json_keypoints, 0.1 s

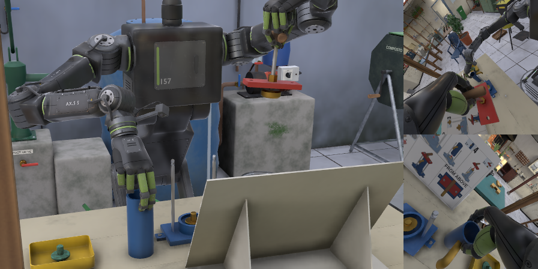R 570 -254 130, 0 -1 -100, 100 7 0, 50, tips 14 15 124, 24 79 125, 6 80 125, -10 40 59, -21 40 53. L 519 93 446, -1 0 -100, 4 100 0, 0, tips 15 -41 123, 24 -53 124, 5 -50 123, -10 -43 56, -22 -42 51. Base. Camera 1591 -519 612, -89 35 -30, 36 93 1
{"right": {"points": [569.8, -253.7, 249.8, 535.4, -257.0, 129.7, 604.9, -251.8, 129.9], "thumb": [14.0, 14.6, 124.3], "index": [23.8, 78.6, 125.3], "middle": [5.7, 79.8, 125.2], "ring": [-9.8, 40.2, 58.7], "little": [-21.3, 39.6, 53.0]}, "left": {"points": [519.7, 92.9, 565.8, 518.9, 102.8, 445.8, 518.1, 82.8, 445.8], "thumb": [15.0, -41.1, 122.8], "index": [24.0, -52.6, 124.5], "middle": [5.5, -50.0, 123.4], "ring": [-10.0, -43.0, 55.8], "little": [-21.9, -41.9, 50.8]}, "base": [0.0, 0.0, 0.000]}

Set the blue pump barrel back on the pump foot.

{"right": {"points": [566.5, -253.0, 264.1, 540.3, -255.5, 143.8, 595.2, -251.5, 144.4], "thumb": [18.7, 52.0, 113.3], "index": [21.8, 59.1, 120.7], "middle": [5.4, 60.2, 119.3], "ring": [-9.8, 41.0, 57.3], "little": [-21.1, 40.2, 52.2]}, "left": {"points": [519.7, 93.1, 568.6, 519.0, 102.5, 448.5, 518.2, 82.6, 448.6], "thumb": [23.9, -71.9, 105.9], "index": [17.7, -28.9, 111.6], "middle": [5.5, -47.0, 122.0], "ring": [-10.3, -42.3, 56.0], "little": [-21.2, -41.1, 51.5]}, "base": [0.1, -0.1, 0.000]}
